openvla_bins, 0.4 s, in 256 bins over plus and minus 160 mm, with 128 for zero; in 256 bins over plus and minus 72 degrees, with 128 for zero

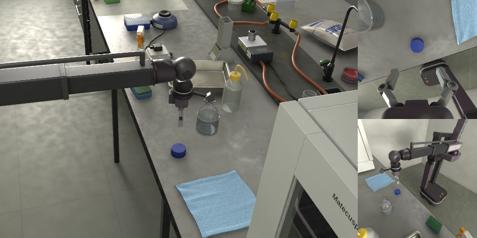R 5 -1 1484, -5 78 62, -3 62 -78, 70. Camera 1979, 6 -78 -62

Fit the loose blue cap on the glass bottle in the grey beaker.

127 140 137 128 128 128 255
